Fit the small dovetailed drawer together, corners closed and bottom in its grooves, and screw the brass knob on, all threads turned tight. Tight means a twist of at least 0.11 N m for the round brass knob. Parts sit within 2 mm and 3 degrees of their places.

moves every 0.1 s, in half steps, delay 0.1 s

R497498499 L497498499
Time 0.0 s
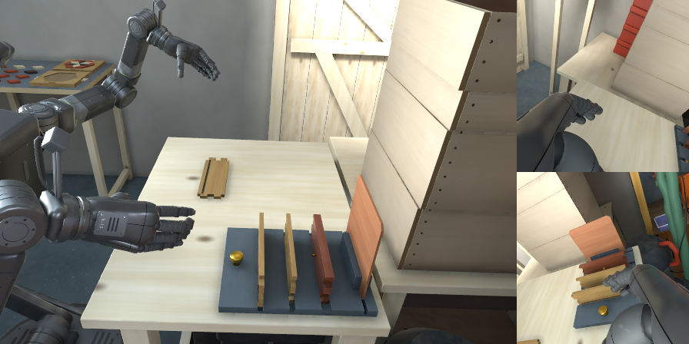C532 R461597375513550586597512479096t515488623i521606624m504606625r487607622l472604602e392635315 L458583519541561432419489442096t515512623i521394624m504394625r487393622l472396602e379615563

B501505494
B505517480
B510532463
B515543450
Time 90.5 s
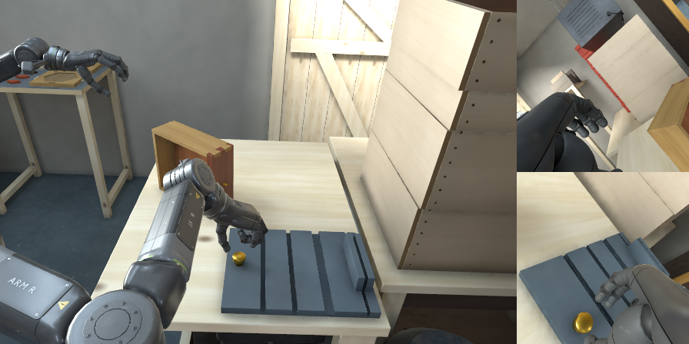C532 R495640401500600500591500541042t515518624i524575625m506576625r490541566l479539560e466597311 L402588501567574505425567500056t515489624i521418625m504418625r487417622l472415609e281600500

hold
hold
hold
R499498503
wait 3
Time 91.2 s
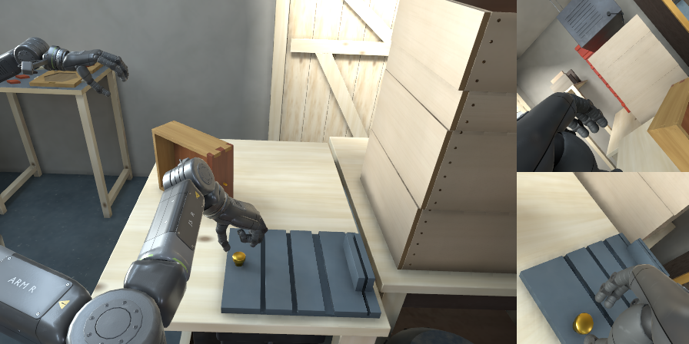C532 R495640401500600500591500541042t515518624i524575625m506576625r490541566l479539560e466597312 L402588501567574505425567500056t515489624i521418625m504418625r487417622l472415609e281600500

R499518498
R499538498
R498542497
R499532498
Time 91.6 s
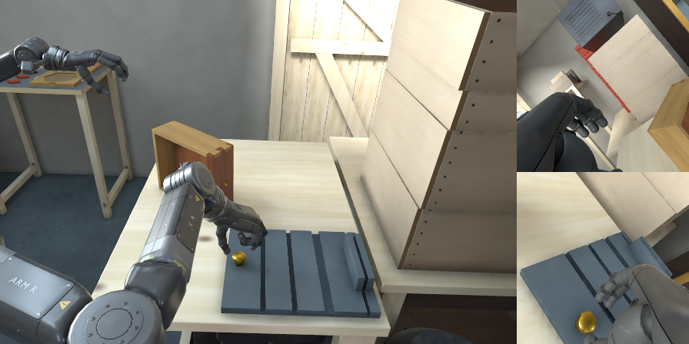C532 R495644401500600500591500541042t515518624i524575625m506576625r490541566l479539560e466598312 L401588501567574505425567500056t515489624i521418625m504418625r487417622l472415609e281600500

R499526498
R500522500
R499514498
hold
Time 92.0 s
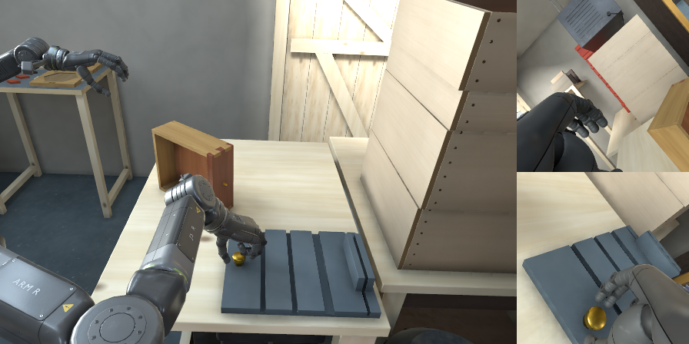C532 R495650401500600500591500541042t515518624i524575625m506576625r490541566l479539560e466600311 L402588501567574505425567500056t515489624i521418625m504418625r487417622l472415609e281600500

hold
hold
Rt500505500i500495500m500495500
hold
Ri500495500m500495500
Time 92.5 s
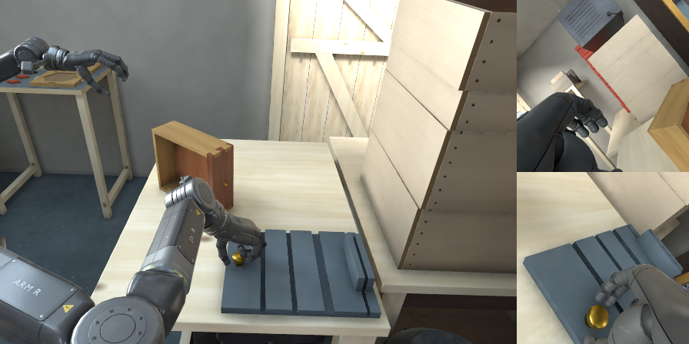C532 R495650401500600500591500541040t515519624i524574625m506575625r490541566l479539560e466600311 L402588501567574505425567500056t515489624i521418625m504418625r487417622l472415609e281600500

Rt500503500i500495500m500495500
Rt500503500i500495500m500495500
Rt500503500i500495500m500495500
Rt500503500i500495500m500495500
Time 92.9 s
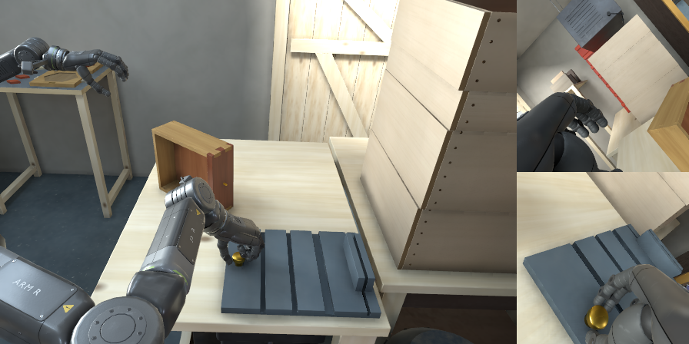C532 R495650401500600500591500541028t515524624i524567625m506568625r490541566l479539560e466600311 L402588501567574505425567500056t515489624i521418625m504418625r487417622l472415609e281600500

Rt500499500i500499500m500495500
R498498501m500495500
Rt500505499i499496499m500499499
Rt501512498i499493498m500497498r500500497l500500498
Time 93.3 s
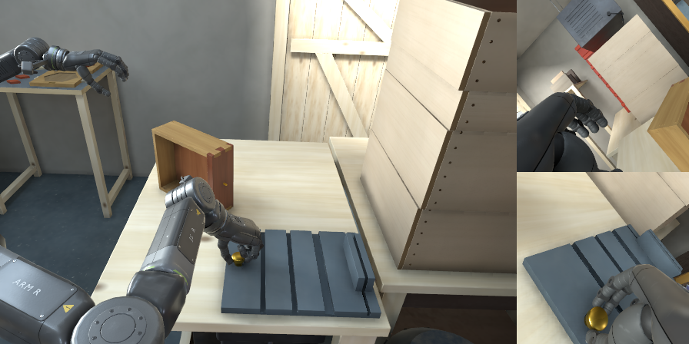C532 R495650401500600500591500541026t515524624i524566626m506563626r490541566l479539560e466600311 L402588501567574505425567500056t515489624i521418625m504418625r487417622l472415609e281600500

Rt501514497i499492498m500495497l500500497
Rt501512497i499493498r500500497l501500497
Rt501512497m500494498r500500497l501500497
Ri499492498r500500497
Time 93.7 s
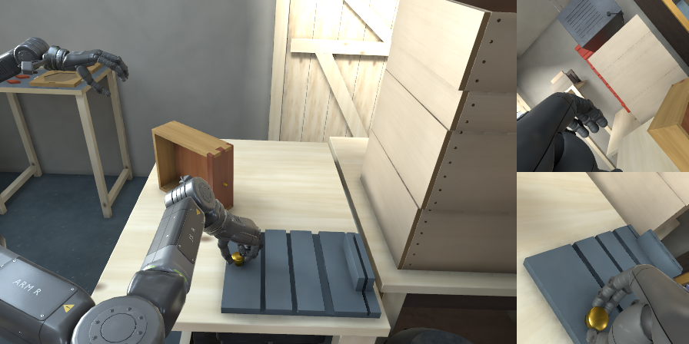C532 R495650401500600500591500541023t515526624i524564625m506563625r490541563l479539557e466600311 L402588501567574505425567500056t515489624i521418625m504418625r487417622l472415609e281600500

Rt501512497r500500497l500500498
Rt501513497r500500497l500500498
R499494498 L504500495499500503500t500496500i500503500m500503500r500503500l500502500
R499470498501500502500t501514497r500501497l500501498 L539506480496494509500t500491500i500508500m500508500r500508500l500508500
